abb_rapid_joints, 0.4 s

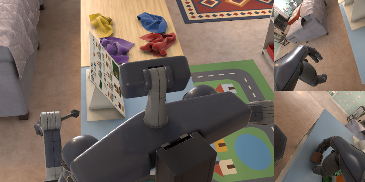R joints 93 67 -132 106 86 -33 -56, 308 -225 776, 0 0 -100, 44 90 0, 43, tips 15 18 124, 23 76 125, 7 76 126, -10 40 66, -21 39 59. L joints 39 30 -46 114 15 -98 17, 483 199 963, -1 0 -100, -100 0 1, 43, tips 15 -18 124, 24 -76 125, 6 -75 125, -10 -41 66, -21 -39 60. Torso joints 602. Base. Camera -592 418 2138, 65 -37 -66, -51 -86 -1
T_ROB_R: MoveAbsJ [92.7,67.3,-132.3,106.2,86.0,-32.5,-55.8], vmax, fine, tool0;
T_ROB_R: g_MoveTo 43.3;
T_ROB_R: Set_thumb [15.0,17.7,124.3];
T_ROB_R: Set_index [23.4,76.0,125.3];
T_ROB_R: Set_middle [6.5,75.8,125.5];
T_ROB_R: Set_ring [-9.7,39.8,66.5];
T_ROB_R: Set_little [-20.7,38.8,59.4];
T_ROB_L: MoveAbsJ [38.8,30.3,-45.9,114.1,15.4,-97.6,17.3], vmax, fine, tool0;
T_ROB_L: g_MoveTo 43.0;
T_ROB_L: Set_thumb [15.0,-17.7,124.2];
T_ROB_L: Set_index [24.0,-75.9,125.2];
T_ROB_L: Set_middle [6.1,-75.5,125.1];
T_ROB_L: Set_ring [-10.1,-40.5,66.3];
T_ROB_L: Set_little [-21.0,-38.8,59.6];
Set_torso [602.4];
Set_base [0.0,0.0,0.0];

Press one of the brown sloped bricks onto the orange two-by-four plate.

T_ROB_R: MoveAbsJ [92.8,67.3,-132.3,106.1,86.0,-32.4,-56.0], vmax, fine, tool0;
T_ROB_R: g_MoveTo 33.5;
T_ROB_R: Set_thumb [15.0,22.7,124.3];
T_ROB_R: Set_index [23.4,71.0,125.3];
T_ROB_R: Set_middle [6.5,70.8,125.5];
T_ROB_R: Set_ring [-9.7,39.9,66.7];
T_ROB_R: Set_little [-20.9,38.8,59.1];
T_ROB_L: g_MoveTo 43.5;
T_ROB_L: Set_thumb [15.3,-17.0,124.2];
T_ROB_L: Set_index [24.0,-75.6,125.2];
T_ROB_L: Set_ring [-10.1,-40.5,65.8];
T_ROB_L: Set_little [-20.7,-38.7,59.7];
